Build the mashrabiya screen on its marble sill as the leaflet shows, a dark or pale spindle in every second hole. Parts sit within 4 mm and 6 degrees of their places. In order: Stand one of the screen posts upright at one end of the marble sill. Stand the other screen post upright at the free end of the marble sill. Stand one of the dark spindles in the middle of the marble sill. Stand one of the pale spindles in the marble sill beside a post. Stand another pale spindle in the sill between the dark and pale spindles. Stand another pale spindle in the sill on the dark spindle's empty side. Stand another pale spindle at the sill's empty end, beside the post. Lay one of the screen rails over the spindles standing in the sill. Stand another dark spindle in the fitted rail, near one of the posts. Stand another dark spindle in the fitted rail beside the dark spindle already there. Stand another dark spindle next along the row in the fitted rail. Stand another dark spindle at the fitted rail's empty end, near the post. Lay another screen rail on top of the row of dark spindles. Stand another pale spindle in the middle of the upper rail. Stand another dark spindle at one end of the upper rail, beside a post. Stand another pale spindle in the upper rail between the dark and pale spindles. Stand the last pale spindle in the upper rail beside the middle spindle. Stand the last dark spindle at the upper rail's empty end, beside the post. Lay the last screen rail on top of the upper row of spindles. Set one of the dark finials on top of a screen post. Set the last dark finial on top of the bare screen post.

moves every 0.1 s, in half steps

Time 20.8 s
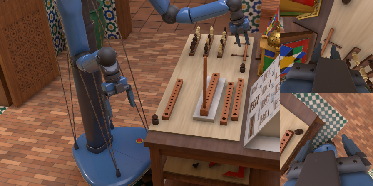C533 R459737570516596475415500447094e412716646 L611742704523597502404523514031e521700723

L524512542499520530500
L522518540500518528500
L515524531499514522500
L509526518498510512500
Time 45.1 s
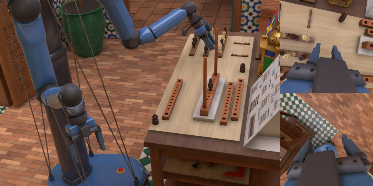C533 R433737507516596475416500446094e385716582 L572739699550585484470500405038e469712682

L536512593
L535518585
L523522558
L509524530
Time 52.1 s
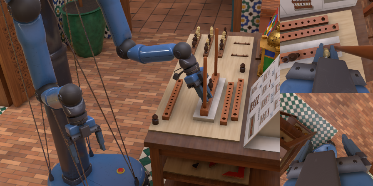C533 R434737507516596475416500446094e385716582 L549744591541585467437500422026e464712658

hold
hold
L498498500
L489490508
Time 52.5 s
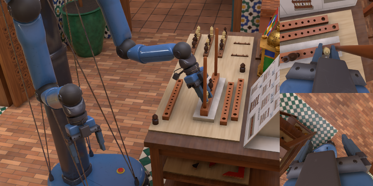C533 R434737507516596475416500446094e385716582 L548744591541585467437500422026e464712658

L475482520
L457468540
L446458560500498500512
L457464582500496500500
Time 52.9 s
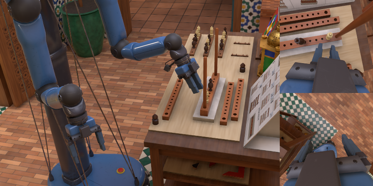C533 R434737507516596475416500446094e385716582 L539737601541585468438500421026e456714664

L480478598500494500500
L503492606500492500500
L519502608500492500500
L525504609500492500500
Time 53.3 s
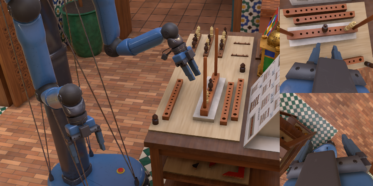C533 R433737507516596475416500446094e385716582 L540735624543585469442500418038e448716672

L525504609502490500500
L523504609502490500500
L523504609500490500500
L525504609500490500500
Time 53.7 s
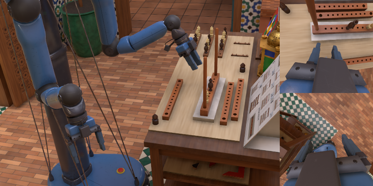C533 R433737507516596475416500446094e385716582 L545736648545585472448499414038e445716674

L525504609502490500500
L525504609502490500500
L526504607500490500500
L526504607500490500500
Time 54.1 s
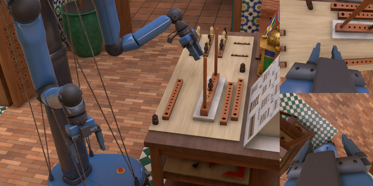C533 R433737507516596475416500446094e385716582 L551737672547585475455499411038e449716675

L523504609502490500500
L523504609502490498500
L526504607502490498500
L526504607502490500500
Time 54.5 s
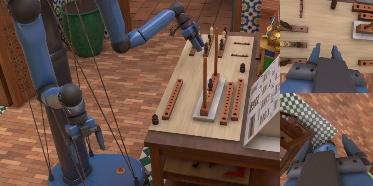C533 R433737507516596475416500446094e385716582 L556738696549585479461500408038e456715679

L526502607500490500500
L524502607500490500500
L524504607502490500500
L522510605502492500500
